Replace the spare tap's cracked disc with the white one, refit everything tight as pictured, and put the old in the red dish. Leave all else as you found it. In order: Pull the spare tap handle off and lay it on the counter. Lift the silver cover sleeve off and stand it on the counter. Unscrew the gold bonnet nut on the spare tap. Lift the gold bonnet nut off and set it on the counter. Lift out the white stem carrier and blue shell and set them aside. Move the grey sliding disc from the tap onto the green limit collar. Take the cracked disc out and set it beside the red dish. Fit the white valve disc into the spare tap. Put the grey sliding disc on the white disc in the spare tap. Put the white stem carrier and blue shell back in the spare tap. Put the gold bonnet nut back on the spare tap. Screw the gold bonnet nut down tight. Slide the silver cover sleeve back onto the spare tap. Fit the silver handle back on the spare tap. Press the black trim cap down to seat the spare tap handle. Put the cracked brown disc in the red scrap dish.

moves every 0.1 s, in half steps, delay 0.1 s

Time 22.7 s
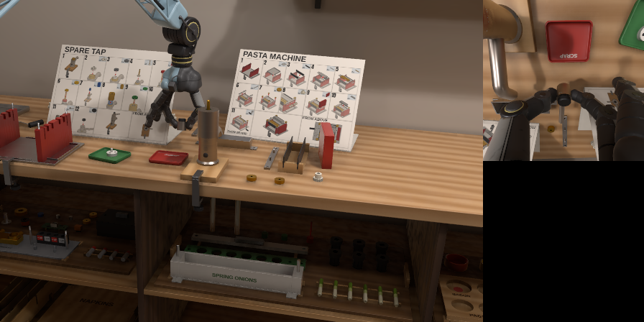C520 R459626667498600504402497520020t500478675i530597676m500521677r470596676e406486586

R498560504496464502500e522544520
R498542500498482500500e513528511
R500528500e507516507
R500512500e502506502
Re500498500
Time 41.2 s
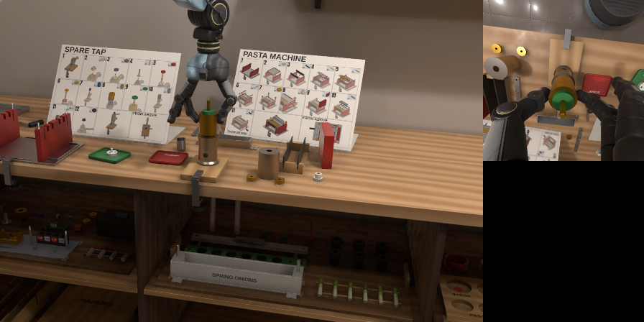C520 R481607631500600501401500514043t500465675i530595676m500531678r470595676e413473563

R500500500500524500500t500501500e488500515
R500500500500550500500t500500499m500501500
R498498500500576500500t500497500m500503500
R500500500500592500500t500496500i500513493m500505500r500513493
R500500502500598500500t500496500i500517491r500520489
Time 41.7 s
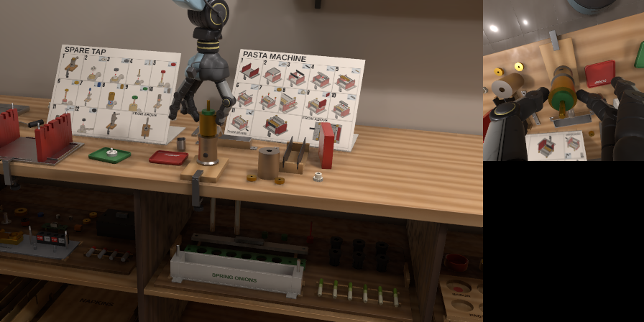C520 R481607631500600500411500546049t500462676i530595676m500534678r470595676e409473567

R500500502500598500500t500498500i500517490r500520488
R500500500500598500500i500515489r500516489
R502500500500598500500i500512491r500511491
R502498500500598500500i500510492
R502498500500598500500i500506495r500503497e468508537
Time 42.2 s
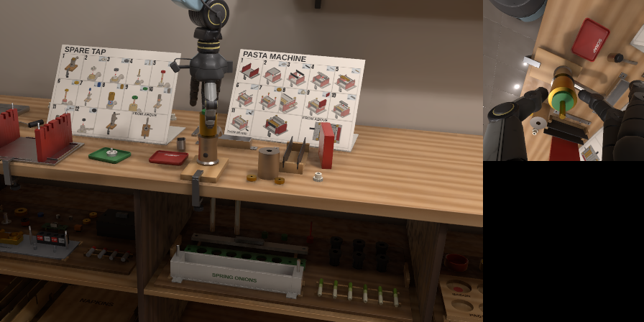C520 R481607632500600500492500600056t500459676i530621660m500539678r470622660e403474575

R500500500500596500500r500504496
R500500500500594500500i500502498
R500500498500594500500
R500500498500594500500r500503497
R500500500500594500500i500503497
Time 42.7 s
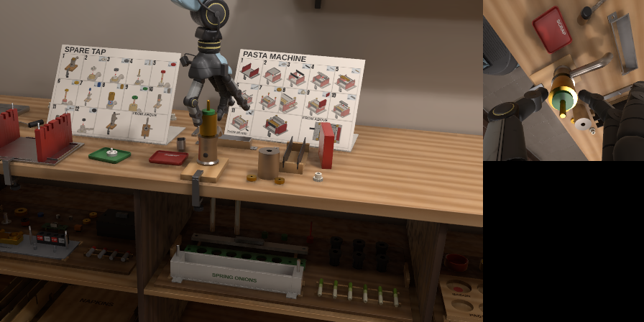C520 R481607631499600500573500568056t500459676i530622659m500539678r470621660e396476584

R502500500500594500500
R500500498500592500500r500503497
R500500500500592500500e470518535
R498498500500594498500r500503497
R498500500500594500500r500503497
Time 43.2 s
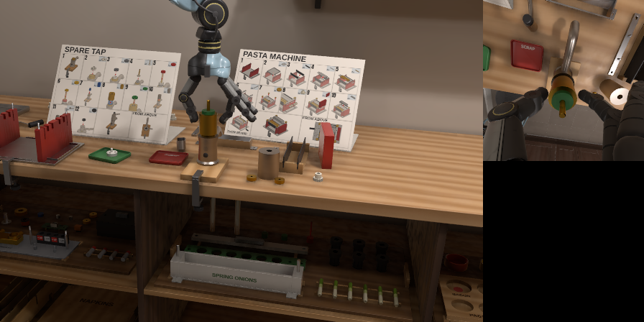C520 R481607631500600500599500487056t500459676i530622659m500539678r470619662e389480592

R500500498500592500500r500503497
R502500498500592500500r500503497
R498500500500594500500r500503497
R498500500500594500500e473528531
R498500498500590500500r500505496
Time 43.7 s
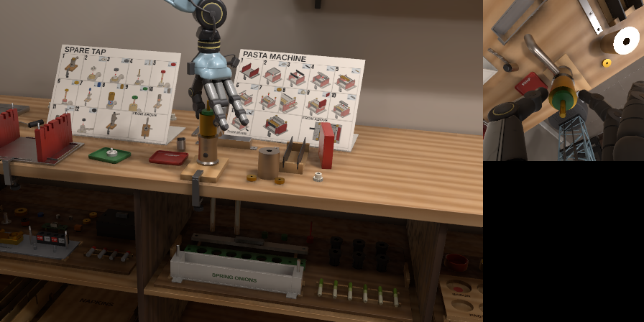C520 R481607631500600500554500416056t500459676i530622659m500539678r470616665e383486600

R498500500500588500500r500506495
R500500500500590500500
R500500500500588500500r500505496
R498502500500580500500r500505496e479528526
R498500500500568498500r500505496
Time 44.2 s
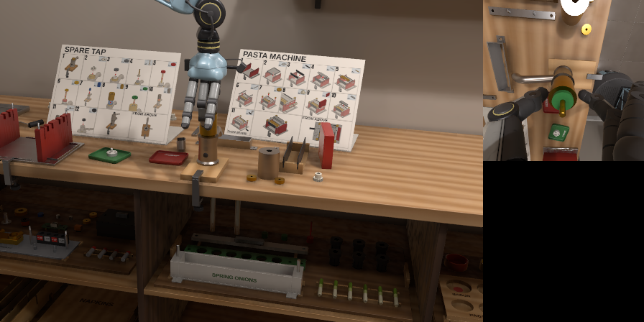C520 R481607631500600500474500404056t500459676i530622659m500539678r470620661e377493607

R500500500500542500500r500503497
hold
R502500498500502500500
hold
R498500502t500501500i500503498m500499500
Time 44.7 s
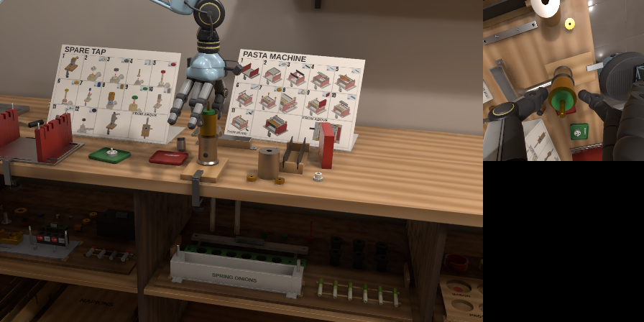C520 R481607631500600500450500414056t500459676i530622659m500539678r470624657e375497610

R502500500500498500500t500504500m500496500
R502500498500496500500t500505500m500495500
R502500498m500495500
R500500500500502500500t500505500m500495500
R500500500t500499500m500495500
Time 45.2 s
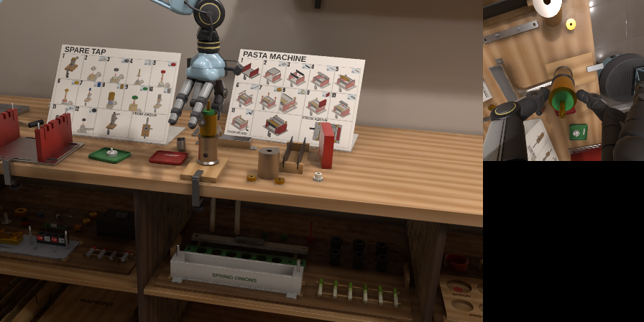C520 R481607631500600500451500413048t500463676i530624657m500534678r470625657e375496610

R500500500500500500500t500500501m500499500
R500500498500480500500t500505499i500498502m500493498r500498502
R502500500500454500500t500511498i500493506m500486496r500493506
R502498500500432500500t500515496i500493506m500480494e512480483
R502498500500418500500i500492506m500480494r500492506
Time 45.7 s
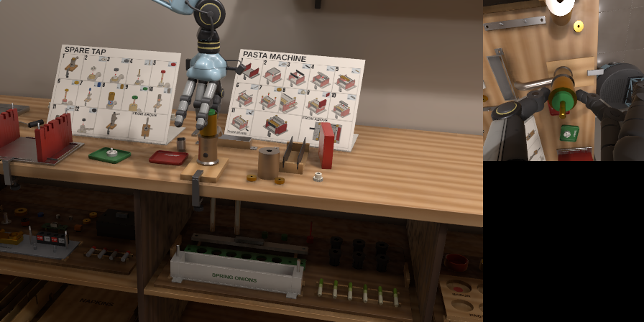C520 R481607631500600500465500406045t500464676i530623659m500532678r470623659e376495609

R502498500500410500500t500514496i500492506m500479494r500492506
R502498500500410500500i500492506r500492506
R502498500500410500500i500492505r500492505
R500498500500408500500i500492505r500492505e517476474
R500498500500408500500i500492505r500492505
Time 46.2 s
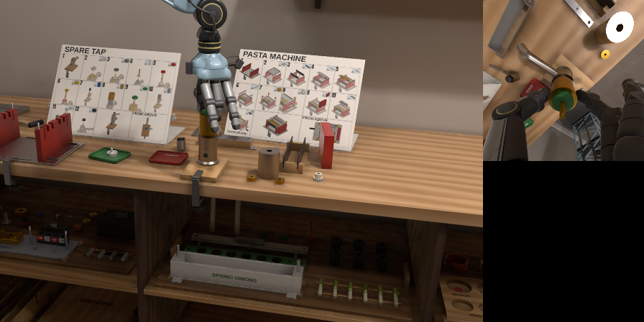C520 R481607631500600500551500414043t500465676i530609669m500531678r470609669e382488602

R500498500500406500500i500492505r500492505
R500498500500406500500i500492505r500492504
R500498500500406500500
R500498500500406500500
R500498500500406500500i500499500r500496501
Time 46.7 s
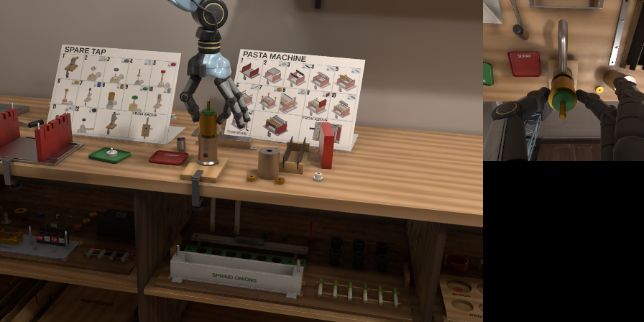C520 R481607631500600500599500485043t500464676i530598675m500531678r470598675e387482594

R500498500500408500500e521484474
R500498500500408500500
R500498500500406500500i500498500
R500498498500406500500
R500498498498406500500
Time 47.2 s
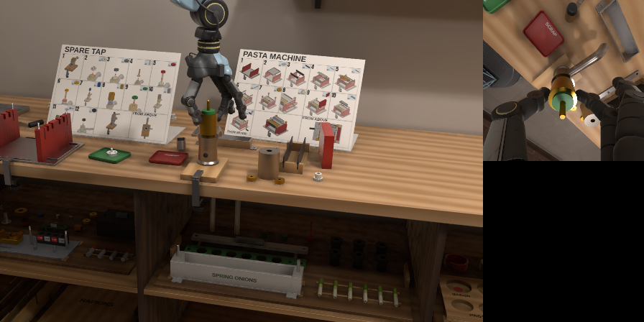C520 R481607632500600500575500566043t500464676i530596676m500531678r470594676e394477586

R500498498498406500500
R500500498500406500500
R500500498500406500500
R500498498500404500500e523494472
R500500498500404500500
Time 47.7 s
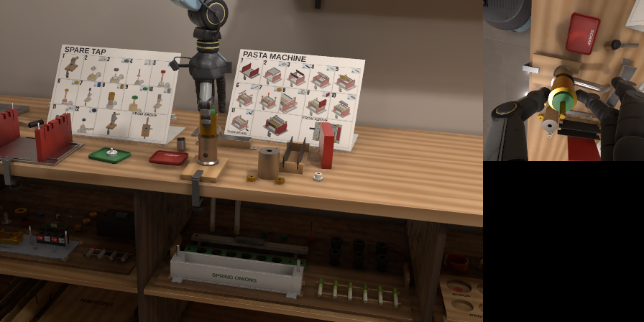C520 R481607632500600500506500600043t500464675i530595676m500531678r470594676e401474578

R500500498498402500500
R500500496498402500500
R500500498498402500500
R500500496500402502500
R502500498500410502500
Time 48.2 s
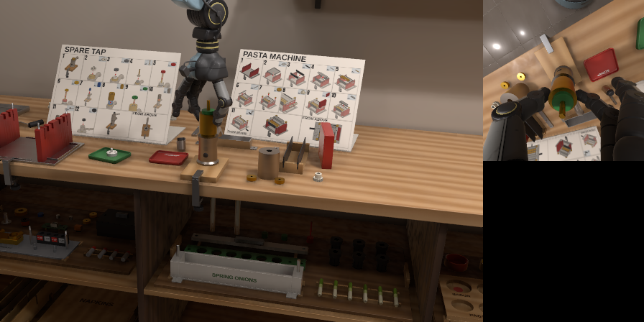C520 R481607631501600500419500558043t500465675i530595676m500531678r470594676e407473569

R502500498500424500500
R500500498500448498500
hold
R500500500500496500500
hold
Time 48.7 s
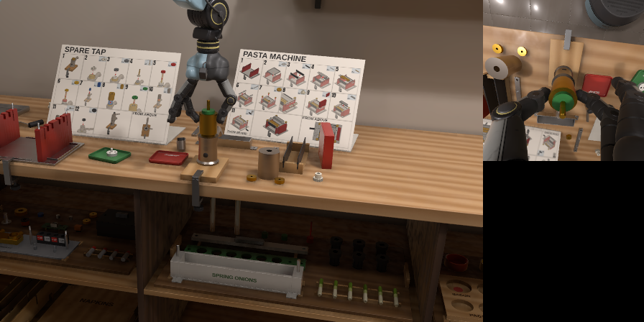C520 R481607631500600501401500513043t500465675i530595676m500531678r470594676e412473563

hold
R500500498498502500500t500507499m500489498
R500500498498504500500t500499500m500499500
R500500500500502500500m500501500
R500500500500502498500
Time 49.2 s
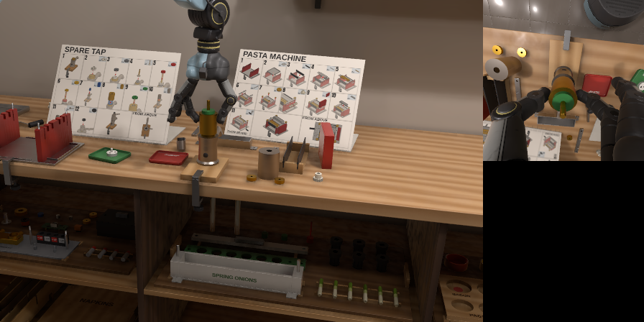C520 R481607631500600500401500515045t500464676i530595676m500532678r470594676e413473564

R500500500500522498500t500499500
R498500502500550500500i500502499m500501500r500502499e482498522
R498500502500576500500t500495500i500504498m500504500r500504498
R500500502500592500500t500495500m500505500
R500500500500596500500t500496500i500507497r500507497
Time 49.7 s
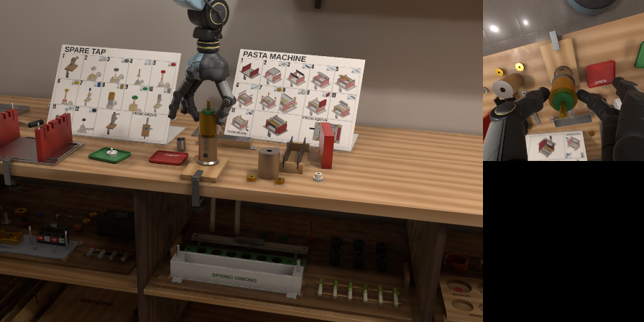C520 R481607631500600500416500554052t500461676i530598674m500536678r470596675e409472567

R500498500500594500500t500499500i500513493m500502500r500513493
R500500502500594500500i500516490r500520488
R500500502500596500500i500516489r500518488
R502500500500598500500i500513491r500514490
R502500500500596498500i500509493r500508494e468508535
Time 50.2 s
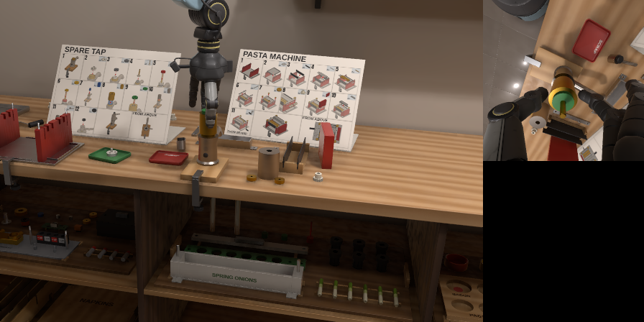C520 R481607631500600500481500598057t500459676i530614665m500539678r470616664e403474575

R500500500500594498500i500505496r500505496
R498498502500592500500i500502498
R502498500500592500500i500505496
R502500500500594500500
R500502500500594500500i500502498
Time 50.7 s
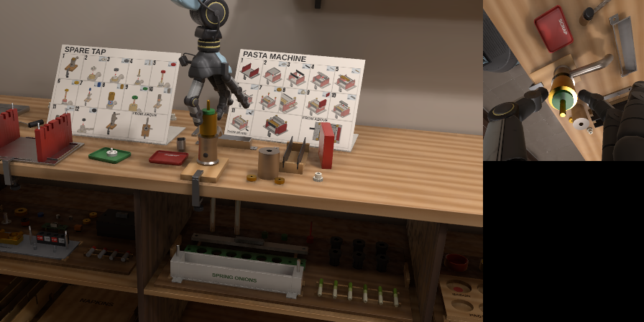C520 R481607631500600500570500571057t500459676i530623658m500539678r470624657e396476584

R500500500502592500500e472516533
R500500498502592500500
R500500500500594500500
R502498500500594500500
R500500498500594500500
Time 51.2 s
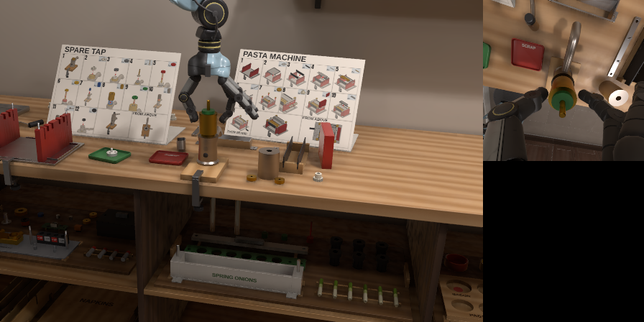C520 R481607631500600500600500491057t500459676i530624657m500539678r470624657e389480592

R500500498500592500500
R500500500500592500500
R500500500500594500500e472528535
R500500498500594500500
R498500500500590500500
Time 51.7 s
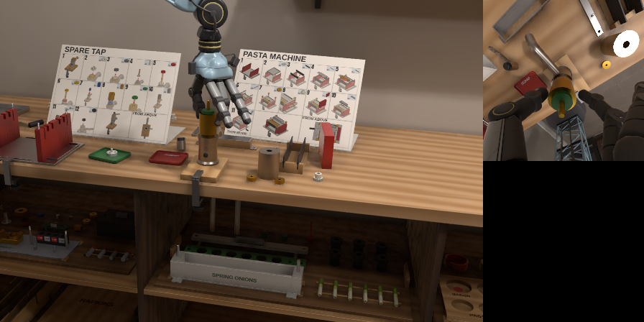C520 R482607631500600500563500423057t500459676i530624657m500539678r470624657e383486600

R500500498500588500500
R500502498500590500500
R498500500500590500500
R498500500500582500500e479530528
R500500500500570498500
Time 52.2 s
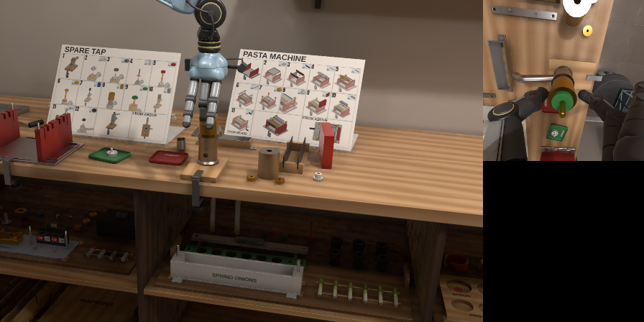C520 R481607631499600500484500401057t500459676i530624657m500539678r470624657e377493607

R500500500500546500500
R500498500500520500500
R500500498
hold
Rm500499500
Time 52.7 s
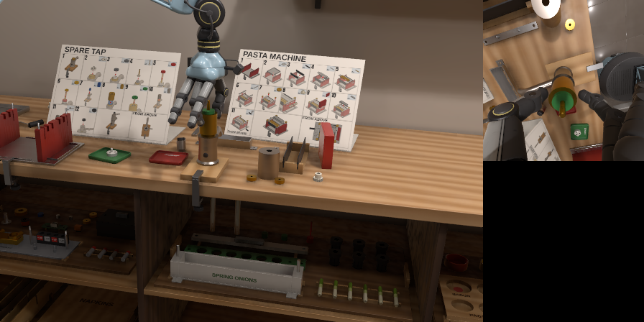C520 R481607631500600500450500414057t500459676i530624657m500539678r470624657e375497611

R500500500500498500500t500503500m500496500
R498500500500496500500t500505500m500495500
R498500500500498500500m500495500
R498500500500502500500t500505500m500495500
Rt500499500m500495500
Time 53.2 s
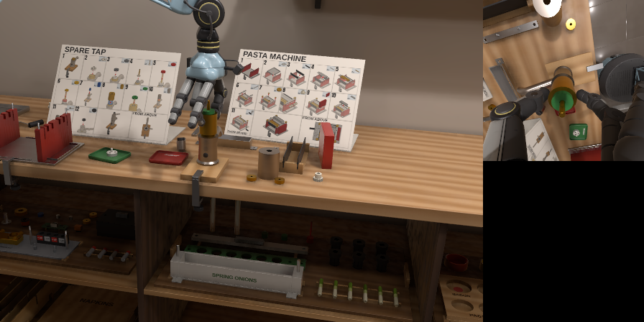C520 R481607631500600500451500413048t500462676i530624657m500534678r470624657e375496611

Rt500499500m500495500
R500498500500484500500t500504499m500495498
R502498500500460500500t500510498i500495505m500488496r500494505
R502500500500436500500t500515497i500493506m500481494r500493506
R502498500500420500500t500514497i500493506m500480494r500492506e516478480
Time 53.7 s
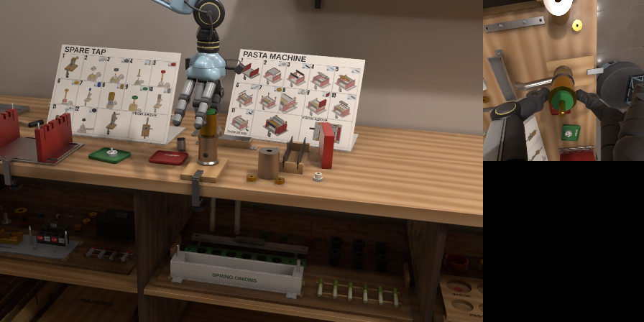C520 R481607631500600500468500405045t500463675i530622659m500531678r470622659e376495609

R502498500500412500500t500514497i500492506m500479494r500492506
R502498500498410500500i500492506r500492506
R502498500498410500500i500492506r500492505
R502498500500408500500i500492505r500492505
R502500500500408500500i500493504r500492505
